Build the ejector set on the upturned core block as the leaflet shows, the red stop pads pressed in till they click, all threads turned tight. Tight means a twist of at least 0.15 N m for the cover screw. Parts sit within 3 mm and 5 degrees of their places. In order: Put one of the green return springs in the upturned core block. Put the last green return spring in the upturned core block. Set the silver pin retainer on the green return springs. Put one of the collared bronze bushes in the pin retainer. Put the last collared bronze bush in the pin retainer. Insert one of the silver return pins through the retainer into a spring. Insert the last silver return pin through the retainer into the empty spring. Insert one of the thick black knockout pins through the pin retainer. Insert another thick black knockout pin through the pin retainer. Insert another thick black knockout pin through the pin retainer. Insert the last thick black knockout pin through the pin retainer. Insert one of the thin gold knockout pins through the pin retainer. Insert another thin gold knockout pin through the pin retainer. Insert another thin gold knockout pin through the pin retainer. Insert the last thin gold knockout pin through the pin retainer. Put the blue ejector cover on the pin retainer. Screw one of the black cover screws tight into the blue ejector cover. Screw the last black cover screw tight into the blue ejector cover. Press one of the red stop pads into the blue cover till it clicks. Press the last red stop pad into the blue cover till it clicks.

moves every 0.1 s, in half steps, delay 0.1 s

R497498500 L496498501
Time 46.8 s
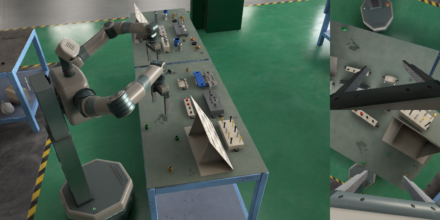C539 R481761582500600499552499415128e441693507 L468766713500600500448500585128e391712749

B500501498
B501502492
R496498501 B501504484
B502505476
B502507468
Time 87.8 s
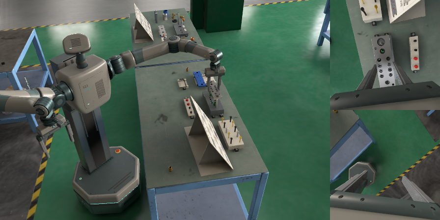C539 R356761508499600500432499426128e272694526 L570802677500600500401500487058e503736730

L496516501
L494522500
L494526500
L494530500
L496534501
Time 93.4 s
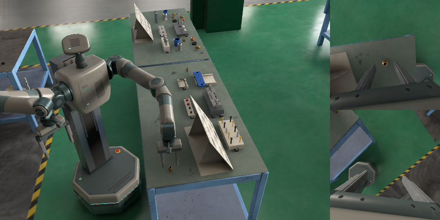C539 R355761508499600500432499426128e272693526 L491823529500600500401500486067e477745613

hold
hold
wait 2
L502500506
hold
L501500507
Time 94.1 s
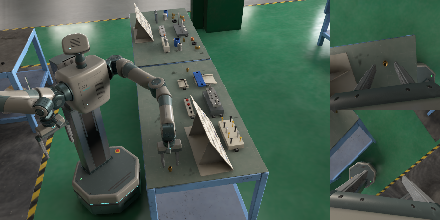C539 R355761508499600500432499426128e272693526 L492823528500600500401500486067e477745613

L500498506
hold
hold
L497510503500500500471
L496524501
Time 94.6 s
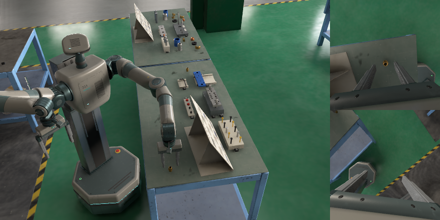C539 R355761508499600500432499426128e272693526 L492823529500600500401500486067e478745613

L496534501
L497532503
L498526504
L498516504
hold
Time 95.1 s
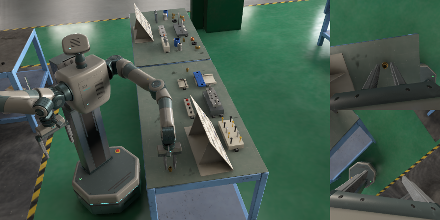C539 R355761508499600500432499426128e272693526 L491829529500600500401500486038e477749612

L500502503
L500500503
hold
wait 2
L498498504500500500462
hold
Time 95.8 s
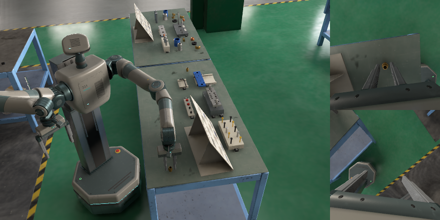C539 R355761508499600500432499426128e272693526 L491830529500600500401500486038e477750612

hold
hold
L500486506
L498466510
L491446529
L480438560
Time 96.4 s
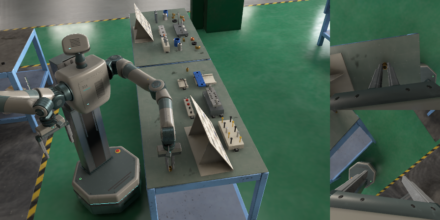C539 R355761508499600500432499426128e272693526 L491829529500600500401500486017e477749613

L468438594
L458442622e583436610
L454446641e579436617
L450450653e571440624
L450454661e564448628
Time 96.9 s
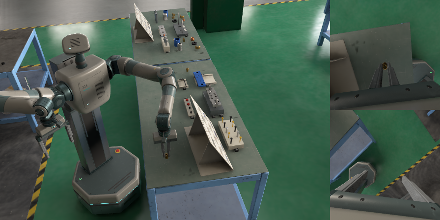C539 R355761508499600500432499426128e272693526 L485817546501600499401501486017e492736631

L452454667e556452631
L455456670e548458631
L462456672e541462635
L469458674e535468640
L479456673
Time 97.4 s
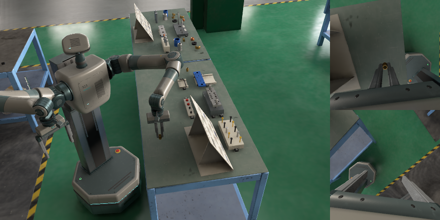C539 R355761508499600500432499426128e272694526 L476809578501600499401501486017e503726658

L490458674
L505458673
L524458670
L547458663e497504678
L572458655e487514679
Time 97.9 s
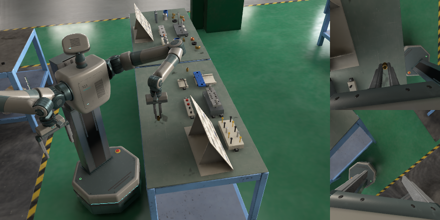C539 R355761508499600500432499426128e272694526 L475800611501600499401500486017e508722690

L596460640e477520669
L618464623e473528648
L635468603e473530622
L650472587e477528589
L658476572e483522560
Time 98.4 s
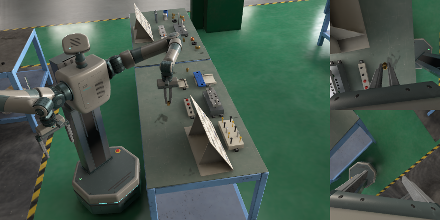C539 R355761508499600500432499426128e272694526 L494793638500600499401499486017e504726723

L666480559e491516535
L671482550e498508510
L673486540
L675490533
L675494527
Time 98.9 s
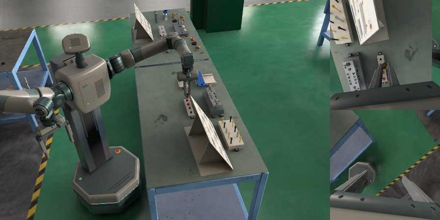C539 R356761508499600500432499426128e272694526 L526789649499600500401499486017e501729730

L673500524
L664506521
L649514518
L627522514e521502421
L597532511
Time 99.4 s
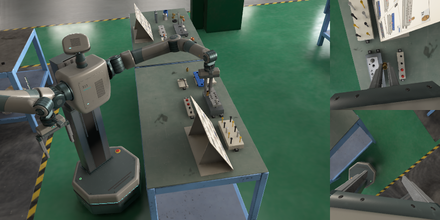C539 R356761508499600500432499426128e272694526 L559789654498600500401498486017e505730719

L566538509
L536534505
L517526504
L504514502
hold
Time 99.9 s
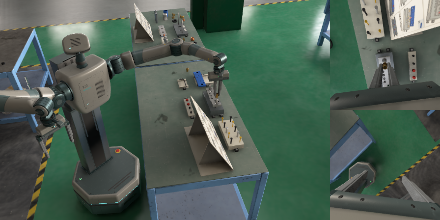C539 R356761508499600500432499426128e272694526 L573796655500600500401500486017e508732711

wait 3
L498498501
hold
L497500500
hold
hold
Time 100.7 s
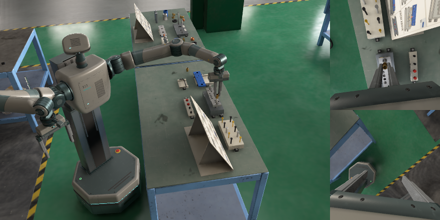C539 R356761508499600500432499426128e272694526 L573797655500600500401500486017e508732710

L497498500
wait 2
L497502500
L499506498
L500512500
L498516501
L498520501
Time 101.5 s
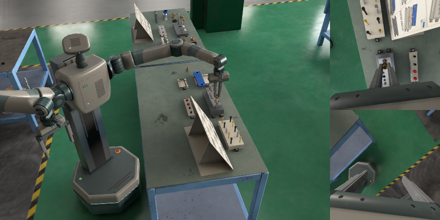C539 R356761508499600500432499426128e272694526 L573798655500600500401500486017e508733710

L497524503
L498530501
L497536500
L497536500
L497532500
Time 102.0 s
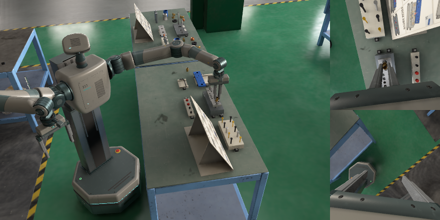C539 R356761508499600500432499426128e272694526 L573804655500600500401500486017e508735710

L497526500
L497522500
L497520500
L497518500
L497518500
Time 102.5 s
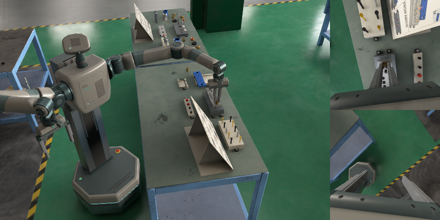C539 R356761508499600500432499426128e272694526 L573810655500600500401500486017e509738711

L497514500
L497510500
hold
hold
hold
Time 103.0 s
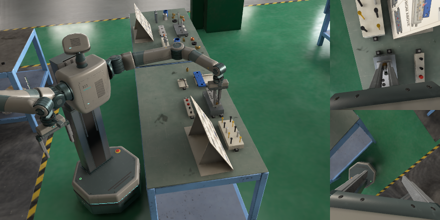C539 R356761508499600500432499426128e272694526 L573813655500600500401500486017e509739711

L497498500500500500511
hold
hold
hold
L500494503
L498478501
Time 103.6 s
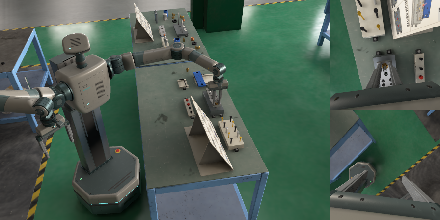C539 R356761508499600500432499426128e272694526 L573813655500600500401500486028e509739711

L496454501
L482418500
L462390502e490450519
L438372501
L415368503
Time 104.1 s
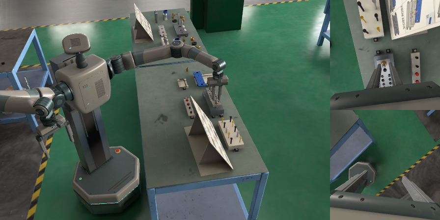C539 R356761508499600500432499426128e272694526 L571803655500600500401500486028e508735713

L395376504
L382384502
L372394503
L365400501
L359408503
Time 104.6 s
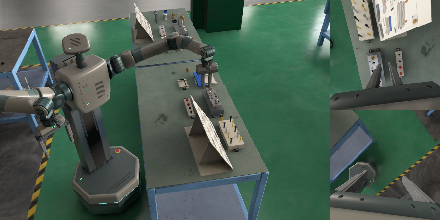C539 R356761508499600500432499426128e272694526 L551779655501600500401501486028e503726724

L354414503e479470534
L354422503e479470531
L358428502
L369438503
L385448502
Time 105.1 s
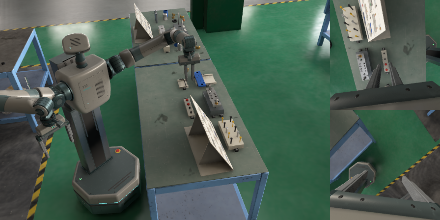C539 R356761508499600500432499426128e272693526 L524762655501600500401501486028e499721732

L405460504
L423468503
L443476502
L460484500
hold
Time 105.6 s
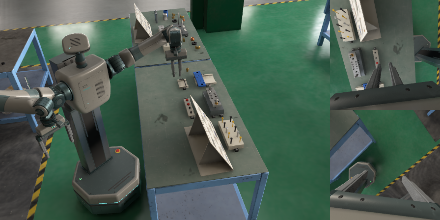C539 R356761508499600500432499426128e272693526 L505754655501600500401501486028e497717734

L489496502
hold
hold
hold
B500499501
B502495504
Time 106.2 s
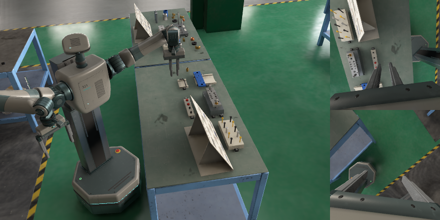C539 R356761508499600500432499426128e272693526 L503753655500600500401500486028e497717733

B504488508
B506482513
B507476517
B509470522
B512464526
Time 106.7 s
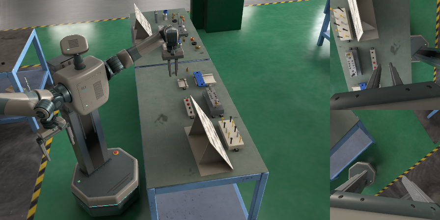C539 R358761502499600499435499424128e274693516 L500753654500600500401500483028e491717732

B514459530
B515454534
B517450537
B519446540
B520442543
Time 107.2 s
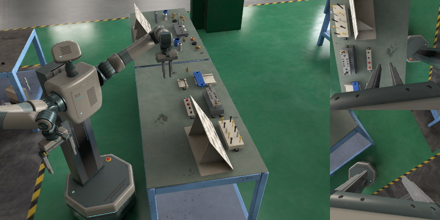C539 R367761482499600499444499417128e282693487 L490753649500600500404500472028e473717726

B521438546
B522435548
B524433550
B525431551
B525429552
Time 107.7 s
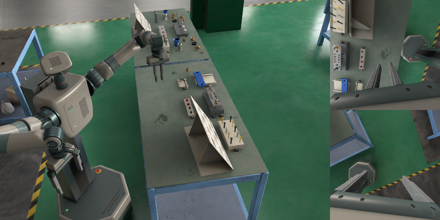C539 R384761455499600499459499409128e299693445 L477753641500600500410500456028e447717713

B525429553
B525429553
B525429553
B525429553
B525431552
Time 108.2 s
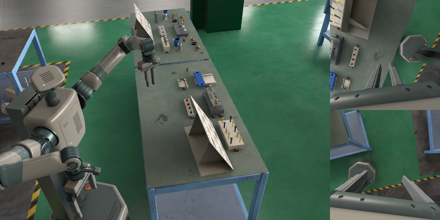C539 R409761428499600499477499403128e328693402 L464753628500600500420500439028e421717694

B524433550
B522435548
B521438546
B520441543
B519445540
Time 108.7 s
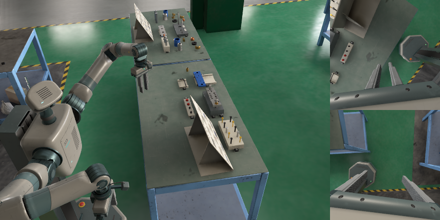C539 R436761407499600499495499400128e361693368 L455753614500600500433500426028e400717671

B517449537
B516454534
B514459531
B512464527
B509470522
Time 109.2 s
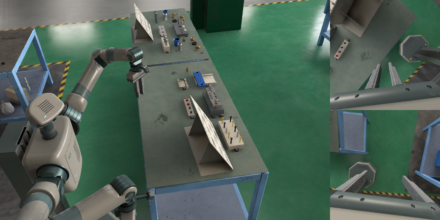C539 R459761395500600499509499400128e390693346 L450753603500600500443500418028e388717652

B508476518
B506482514
B504487509
B501494504
B500497503
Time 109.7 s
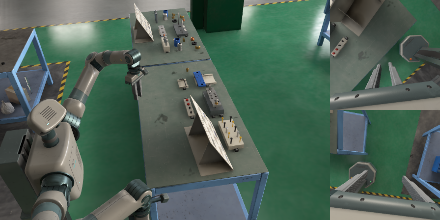C539 R470761391500600499515499401128e404693338 L448753598500600500448500414028e383717643

B500495508
B500489515
B500483522
B501477528
B501472535
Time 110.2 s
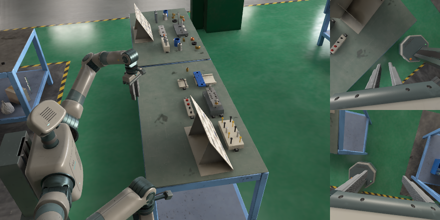C539 R474760393500600499519499402128e410693336 L444753599500600500452500412028e377717640

B501468542
B502464549
B502459554
B502455560
B503451565
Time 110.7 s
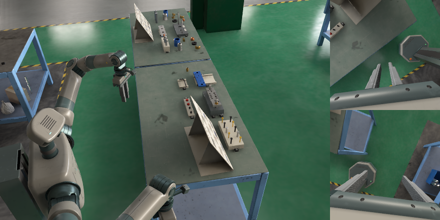C539 R491761397500600499534499406128e437693330 L428753595500600500467500406028e356717625

B504447570
B504444574
B504441577
B504439580
B505437583
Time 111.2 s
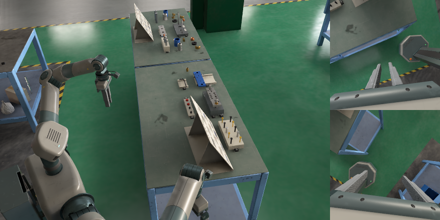C539 R516761408500600499557499418128e481693331 L404753584500600500492500400028e326717595

B505436585
B505435587
B505434587
B505434587
B505434587
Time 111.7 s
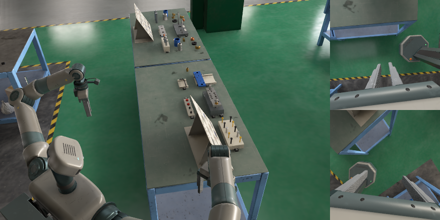C539 R540761431500600499580499440128e531693346 L380753563500600500523500403028e303717550

B505435586
B505436585
B505438582
B505440579
B504442576
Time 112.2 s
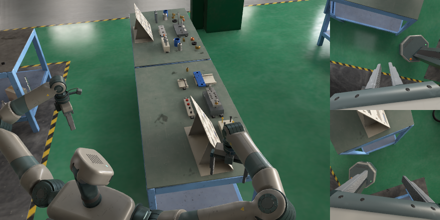C539 R557761460501600499594499467128e574693377 L364753536500600500552500415028e294717500

B504445573
B503449568
B503453563
B502456557
B502460552
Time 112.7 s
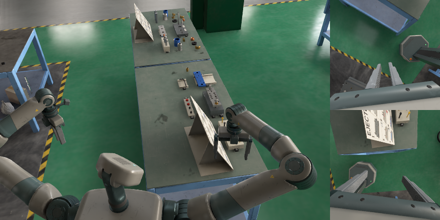C539 R564761487501600499600499493128e602693411 L358753511500600500572500431028e299717458

B501465546
B501470540
B501475533
B501481526
B500486519
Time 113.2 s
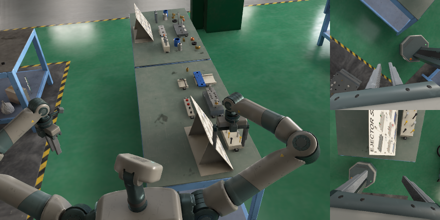C539 R565761504501600500600499509128e614693435 L357753495500600500582500443028e308717433

B500491512
hold
B500496501
B500491500
B500484500
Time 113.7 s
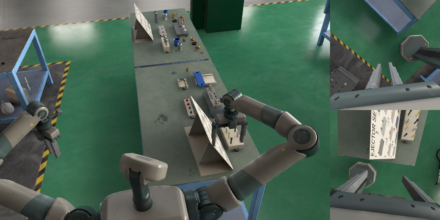C539 R564761509501600500599499513128e617693442 L357753491500600500585500447028e311717427

B500477500
B500470500
B500464500
B500459500
B500453501
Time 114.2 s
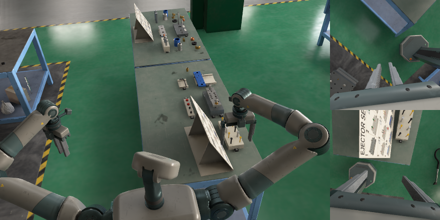C539 R577761510501600500599499513128e629694443 L370753493500600500585500447028e324717429

B500448501
B500443500
B500439500
B500435501
B500432501
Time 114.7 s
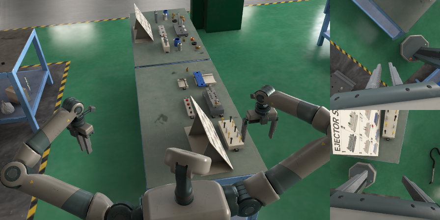C539 R604761514501600500599499513128e657693447 L397753496500600500585500447028e352717432

B500429501
B500427500
B500425500
B500424501
B500424501
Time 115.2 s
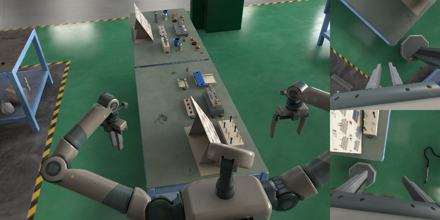C539 R641761519501600500599499513128e694693452 L434753501500600500585500447028e389717437

B500425501
B500426501
B500428501
B500430500
B500433500
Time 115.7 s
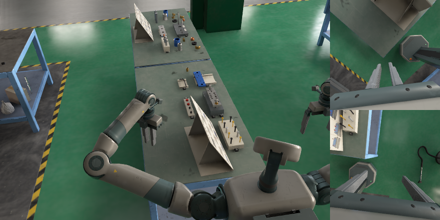C539 R680761525501600500599499514128e733693458 L473753506500600500585500447028e428717441

B500436501
B500440501
B500444500
B500450500
B500455501
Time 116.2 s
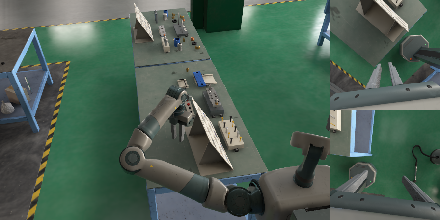C539 R713761530501600500599499514128e766693463 L506753510500600500585500447028e460717445

B500460501
B500466500
B500473500
B500480500
B500486500
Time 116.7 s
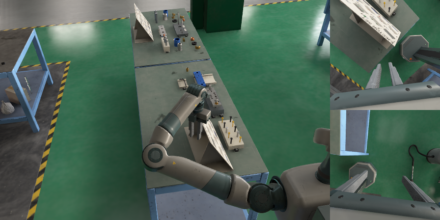C539 R733761533501600500599499514128e785693466 L526753513500600500585500448028e480717448

B500493500
B500496502
B500495507
B500489514
B501482521
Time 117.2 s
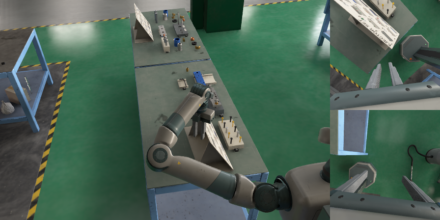C539 R735761534501600500599499515128e790693468 L529753512500600500586500448028e484717447

B501476528
B501470536
B501465542
B502460548
B502456554
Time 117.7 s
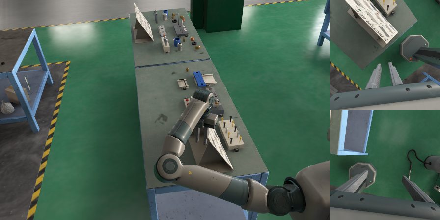C539 R735761546501600500597499526128e796693486 L532753501500600500591500458028e495717432

B503451560
B503447565
B504443570
B504439574
B504436577
